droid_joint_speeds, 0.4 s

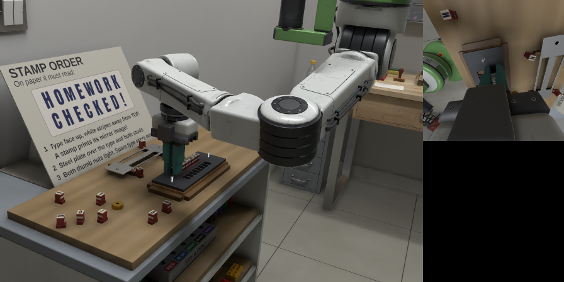R joints -89 76 89 111 -77 -96 -111, 670 218 64, 0 0 -100, 100 0 0, 13. Torso joints 373. Base. Camera 184 1010 487, 42 -84 -35, -88 -47 7

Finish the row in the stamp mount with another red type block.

[0.00, 0.00, 0.00, 0.00, -0.01, 0.00, 0.00, 0.70, 0.000, 0.000, 0.000, 0.000]
